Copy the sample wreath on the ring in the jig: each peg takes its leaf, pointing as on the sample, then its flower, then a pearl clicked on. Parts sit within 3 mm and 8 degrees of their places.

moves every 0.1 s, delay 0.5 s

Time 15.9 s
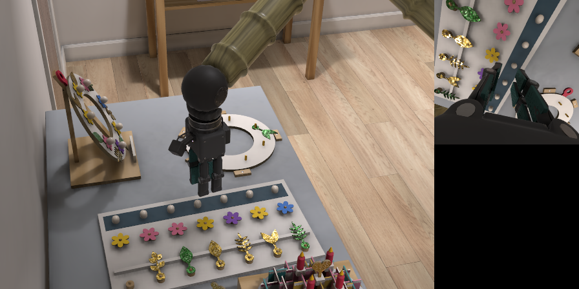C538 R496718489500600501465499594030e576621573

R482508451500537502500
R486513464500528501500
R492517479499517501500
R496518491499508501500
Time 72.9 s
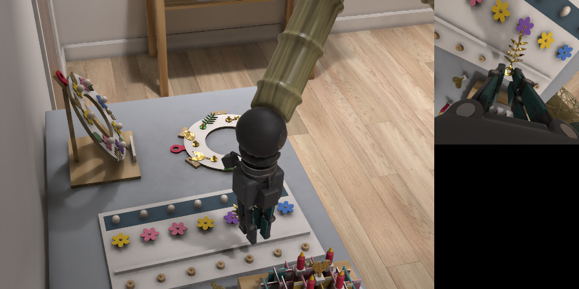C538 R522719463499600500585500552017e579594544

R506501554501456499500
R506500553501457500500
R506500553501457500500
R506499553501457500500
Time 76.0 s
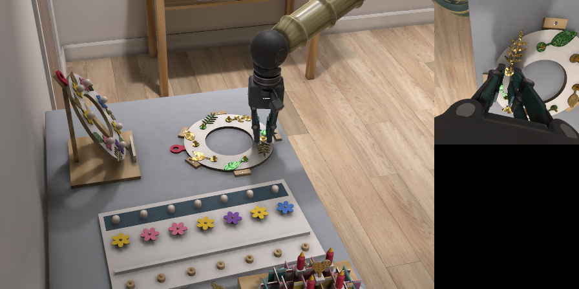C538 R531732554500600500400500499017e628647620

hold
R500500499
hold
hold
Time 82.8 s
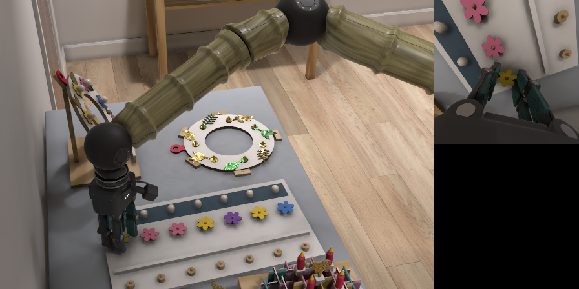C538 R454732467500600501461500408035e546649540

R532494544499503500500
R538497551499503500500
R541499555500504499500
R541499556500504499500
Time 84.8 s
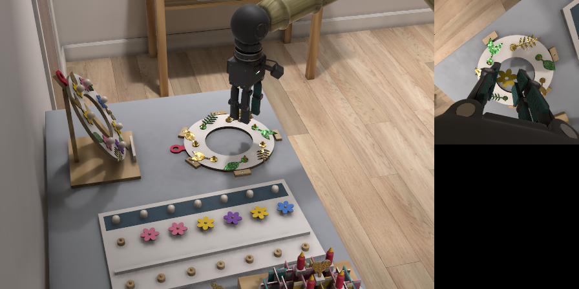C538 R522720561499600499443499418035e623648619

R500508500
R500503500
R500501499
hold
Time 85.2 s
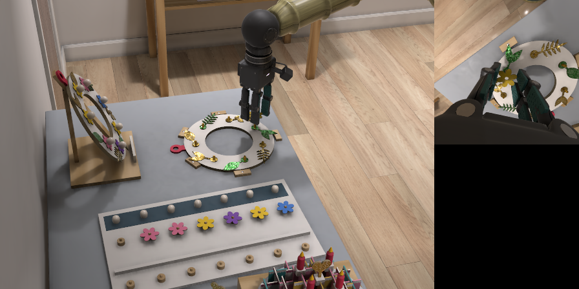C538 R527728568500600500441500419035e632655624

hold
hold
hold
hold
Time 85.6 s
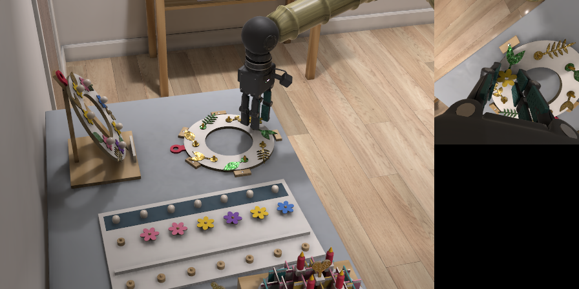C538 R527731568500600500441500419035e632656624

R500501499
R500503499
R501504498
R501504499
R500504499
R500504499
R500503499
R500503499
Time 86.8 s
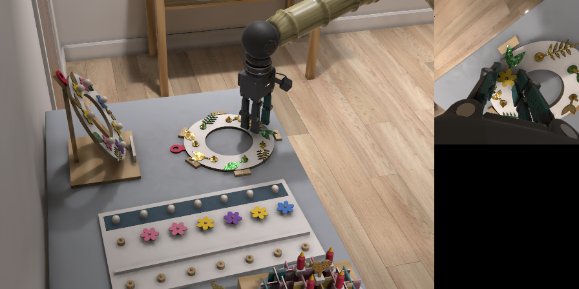C538 R527734568500600500441500419035e632656624

hold
hold
hold
R500500499
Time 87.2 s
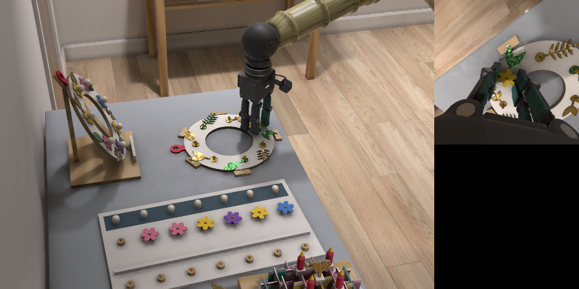C538 R527734568500600500441500419035e631656624

R500501499
R500502499
R500502500
R500501500
hold
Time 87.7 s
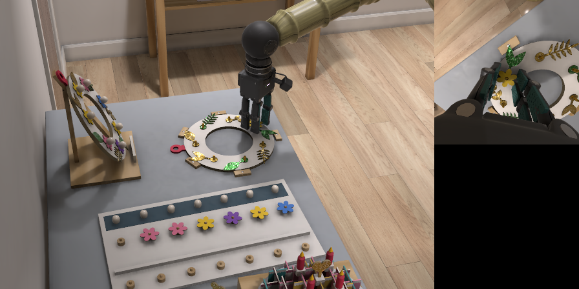C538 R527734568500600500441500419035e632656624

hold
R500500499501501500510
R500500499501501500509
R500499499500500500500
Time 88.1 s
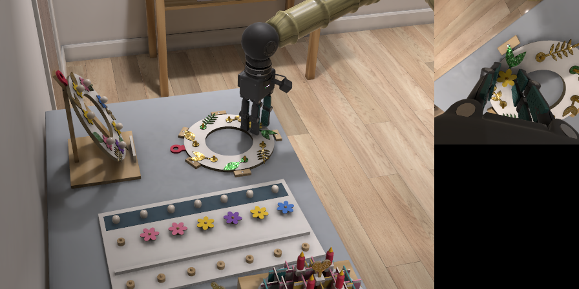C538 R527735568500600500441500419035e632656624

hold
hold
hold
R500497499
R501493499500500500503
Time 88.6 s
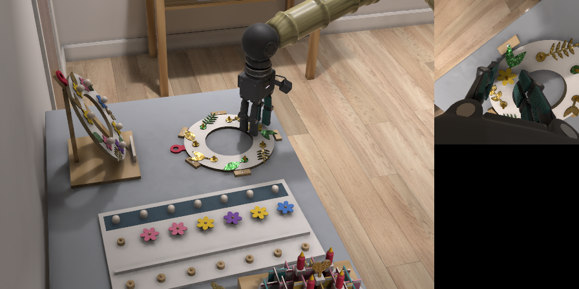C538 R527735568500600501441500420044e631656623

R500484499
R500475499
R500469495500503500500
R502468488500509500500
R504476475500520500500
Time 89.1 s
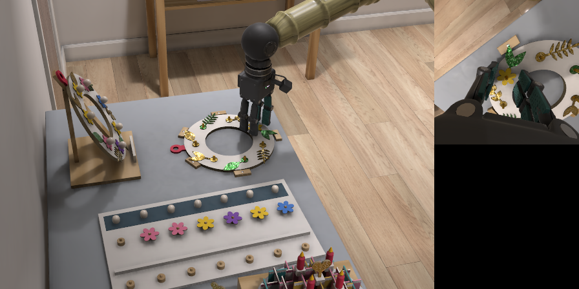C538 R527735568500600500441500419044e631656624

R506485462500531500500
R507494453500537500500e482466485
R507498449500540500500e479444475
R508498448500541500500e478441470
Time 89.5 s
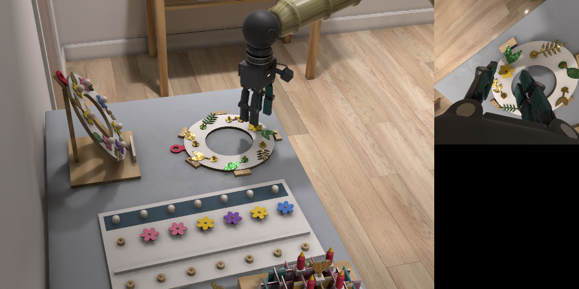C538 R527725567499600500439500420047e633654623

R509498449500542500500e478456473
R509500450499542500500e477467475
R508501450499541501500e476471474
R508500449499541501500e475471471
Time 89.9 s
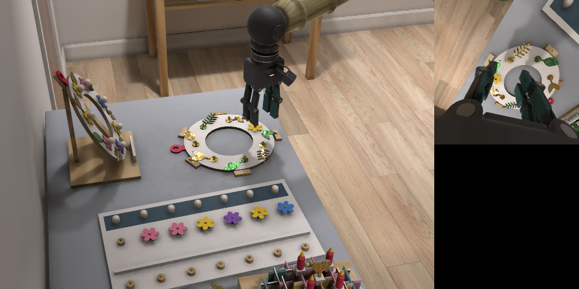C538 R530718553500600500413500451047e628645620

R509500448499541500500
R509501448499541500500
R508504448499541501500
R507508453499537501500
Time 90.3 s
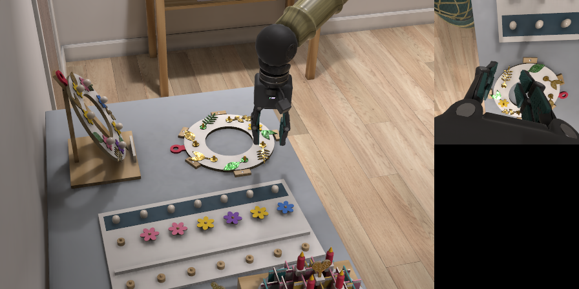C538 R534718531500600501401500512047e618624607

R506512462499531500500
R504516476499520500500
R502518488499510500500
R501516496
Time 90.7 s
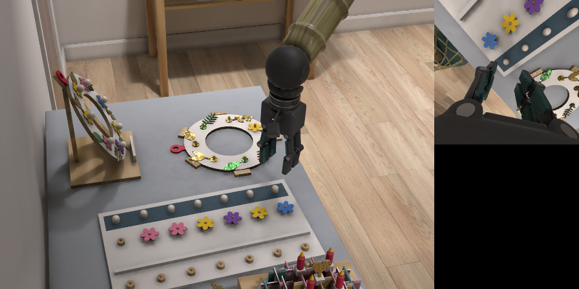C538 R538718510500600501426499567047e607610592

R500513499
R500508500
R500504500
hold
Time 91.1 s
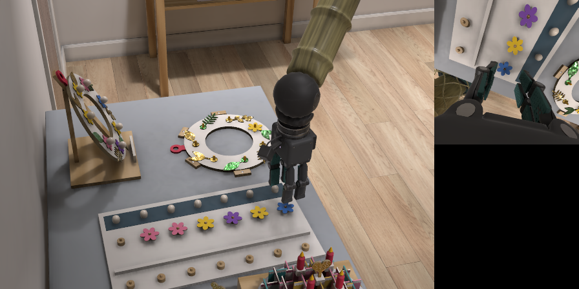C538 R541723494500600501462499593047e597601577

hold
hold
R500504500
R501508501
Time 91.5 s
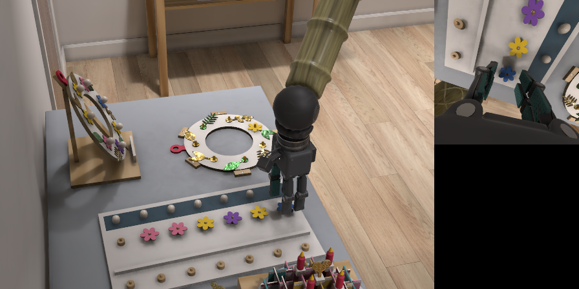C538 R541729493500600501465499594047e593603575

R501510501
R500509500
R500507500
R500504500
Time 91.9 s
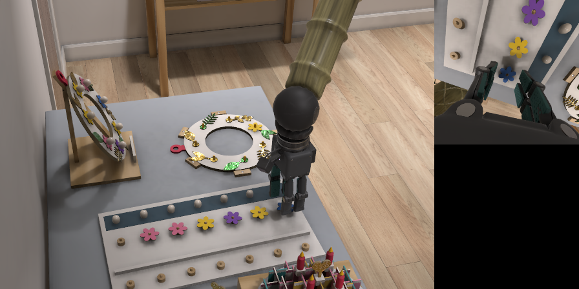C538 R541730493500600500465500594047e593603575

R500502500
hold
R500500500500500500485
R500500500
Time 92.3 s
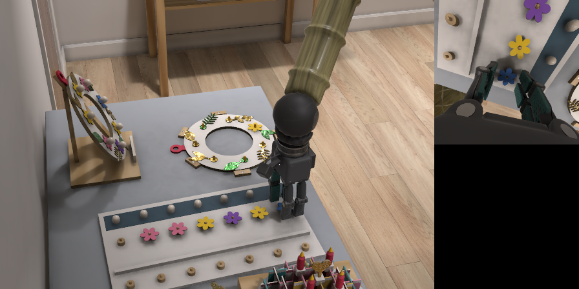C538 R541734493500600500465500594047e591604574

hold
hold
hold
R500500499500500500496
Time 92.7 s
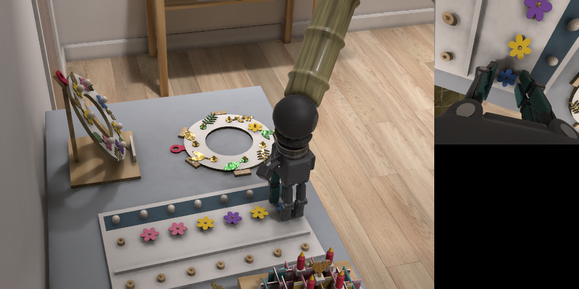C538 R541735493500600500465500594047e591605574

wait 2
R500500500
hold
R500497500
R500493500
R500483500
R500473500
R498468505500501500500
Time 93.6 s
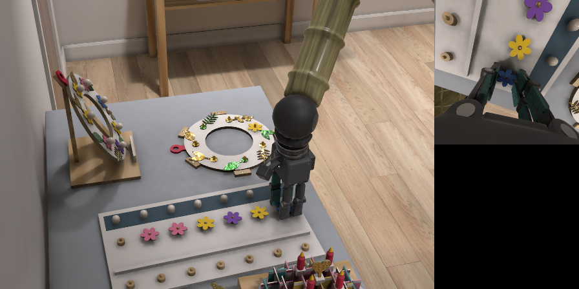C538 R541735493500600500465500594034e590605574

R495470513
R490479529500503500500
R485488544501504500500
R480495557501505500500
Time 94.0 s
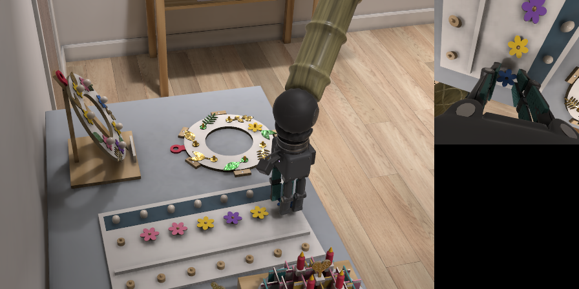C538 R541730493500600500465500594034e593604575

R477499564501505500500
R476500567501506500500
R477500568501506500500
R477500568501506500500
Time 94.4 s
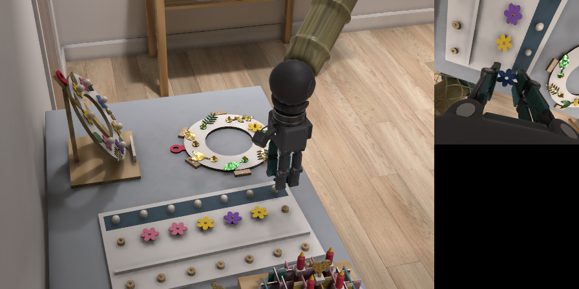C538 R538719502500600500468500595034e602602582

R476501568501505500500
R476502567502505501500
R477504565502506501500
R480508556501505500500
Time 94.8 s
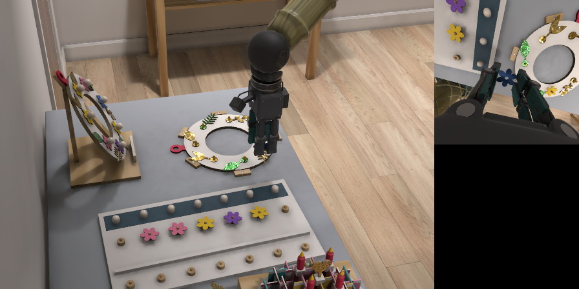C538 R528718529500600500476500597034e612610595

R484513545501504500500
R490519529
R495521515
R498519505
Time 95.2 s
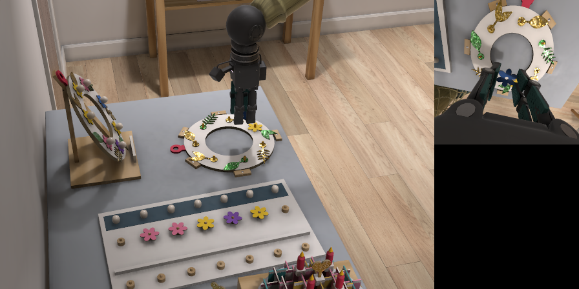C538 R517718558500600500484500599034e619618604

R499516500
R500510499
R500505499
R501502499500501500500
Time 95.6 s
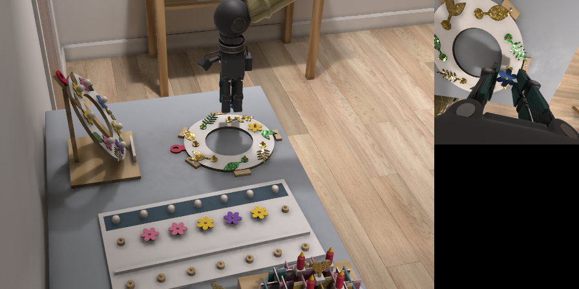C538 R511725575500600500489500599034e618624608

hold
R500499499
hold
hold
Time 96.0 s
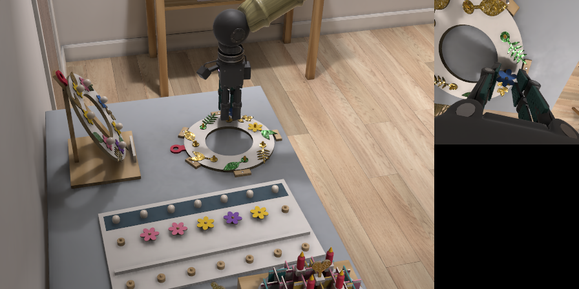C538 R511731576500600500488500599034e616627608

hold
R500501500
R499503499500499500500
R499504499
R499504499
R500504500
R500504500
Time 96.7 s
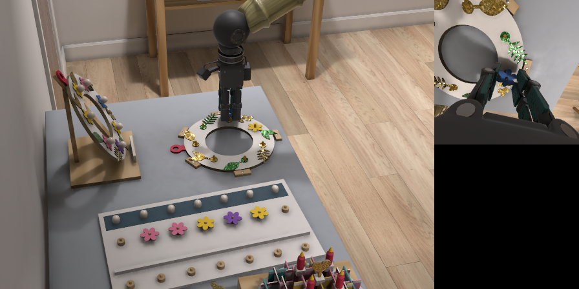C538 R511731576500600500489500599034e616627608

R500503499
R500503499
hold
R500500500
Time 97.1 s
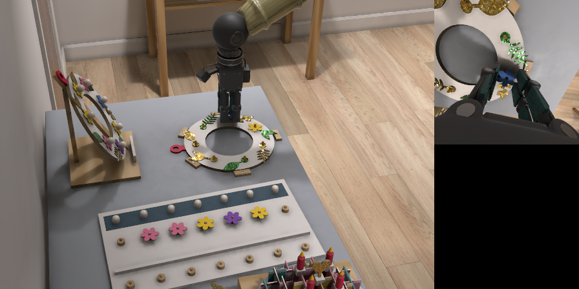C538 R510733576500600500488500599034e615627608

hold
hold
R500500499
hold
hold
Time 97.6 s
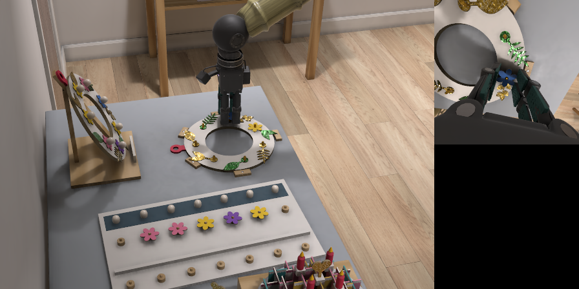C538 R510734576500600500488500599034e615628608

R499497499
R499495499
R500494499
R501494499
R500495499
R500497499
